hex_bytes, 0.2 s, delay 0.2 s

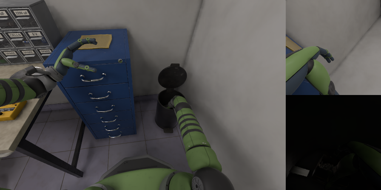R 238 1058 696, 14 99 -7, -97 15 17, 71, tips 15 3 147, 23 88 144, 6 89 145. L -200 242 446, 99 -4 14, 15 42 -90, 118, tips 15 27 141, 23 -110 144, 6 -110 144. Camera 1139, 0 73 68, 100 0 0

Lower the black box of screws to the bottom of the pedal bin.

7FD8027FD800800800872800800800800800800800800800800800800800800800000800800800800800800800800800
